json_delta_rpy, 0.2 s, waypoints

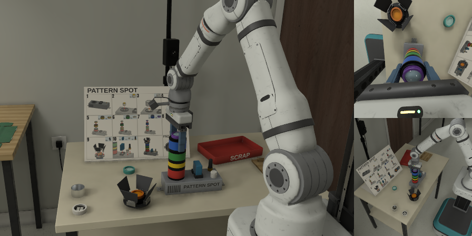R 209 -470 167, 1 0 -100, 18 -98 0, 58. Base. Camera 478 619 666, -22 -91 -34, -97 22 4

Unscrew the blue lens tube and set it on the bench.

{"arm": {"position": {"x": -3.3, "y": -2.0, "z": -0.2}, "rotation": {"roll": -0.1, "pitch": 0.5, "yaw": 30.0}, "grip": 0.44}}
